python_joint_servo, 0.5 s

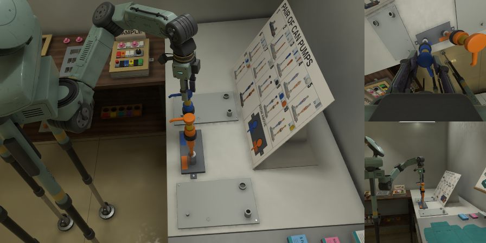R joints -59 115 66 108 -122 -103 -29, 628 -21 278, 0 0 -100, -50 -87 0, 36. Torso joints 620. Base. Camera 505 -793 1053, 8 64 -77, 98 -20 -7
arm.servo_j([-1.025, 2.004, 1.146, 1.880, -2.128, -1.800, -0.498])
arm.gripper.move(0.036)
torso.move(0.620)
base.move(0.000, 0.000, 0.000)

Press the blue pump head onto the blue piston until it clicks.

arm.servo_j([-1.024, 2.005, 1.145, 1.877, -2.129, -1.802, -0.497])
arm.gripper.move(0.060)
